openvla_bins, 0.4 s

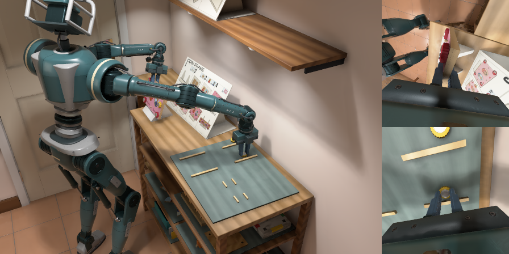R 247 117 1712, 2 83 55, 90 -25 35, 21. L -203 -226 2022, -17 95 24, 86 2 52, 12. Base. Camera 1879, -1 -83 -55

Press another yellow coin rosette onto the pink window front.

111 98 130 132 143 127 0 128 128 128 128 128 128 0 128 128 128
